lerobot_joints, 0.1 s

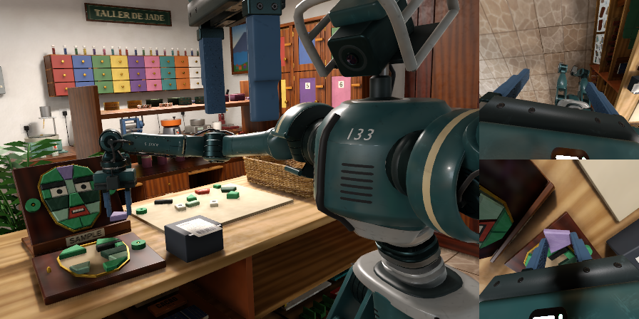R joints 70 64 -57 64 -105 100 99, 488 -544 98, 0 0 -100, -97 24 0, 44. L joints -28 141 58 82 134 -109 37, 409 252 423, 0 0 -100, 0 -100 0, 110. Torso joints 376. Base. Camera 528 572 438, -35 -92 -19, -93 36 -5
{"right_j1.pos": 70.2, "right_j2.pos": 64.4, "right_j3.pos": -56.9, "right_j4.pos": 63.6, "right_j5.pos": -104.6, "right_j6.pos": 99.7, "right_j7.pos": 99.4, "right_grip.pos": 40, "left_j1.pos": -27.6, "left_j2.pos": 141.5, "left_j3.pos": 58.3, "left_j4.pos": 81.7, "left_j5.pos": 133.7, "left_j6.pos": -108.9, "left_j7.pos": 37.0, "left_grip.pos": 100, "t1.pos": 376.5, "forward.pos": 0.0, "left.pos": 0.0, "turn_left.pos": 0.0}

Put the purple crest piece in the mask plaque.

{"right_j1.pos": 71.4, "right_j2.pos": 60.9, "right_j3.pos": -56.9, "right_j4.pos": 60.2, "right_j5.pos": -106.4, "right_j6.pos": 99.9, "right_j7.pos": 108.7, "right_grip.pos": 32, "left_j1.pos": -27.5, "left_j2.pos": 141.5, "left_j3.pos": 58.3, "left_j4.pos": 81.8, "left_j5.pos": 133.7, "left_j6.pos": -108.9, "left_j7.pos": 37.0, "left_grip.pos": 100, "t1.pos": 376.5, "forward.pos": 0.0, "left.pos": 0.1, "turn_left.pos": 0.0}
